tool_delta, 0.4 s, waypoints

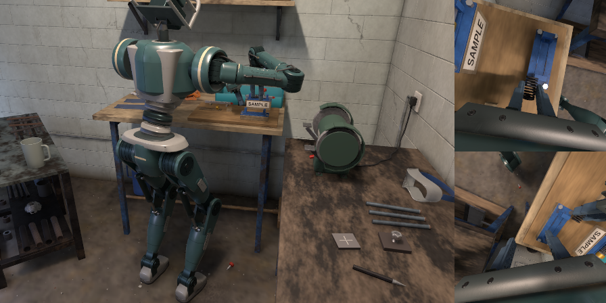R 156 435 1627, 7 100 7, -49 -3 87, 60. L 87 504 1753, 39 92 -7, -18 0 -98, 24. Base. Camera 1424, 1 41 91, 100 -2 0

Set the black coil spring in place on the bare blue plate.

R512436493499497468500 L549519518500501499476
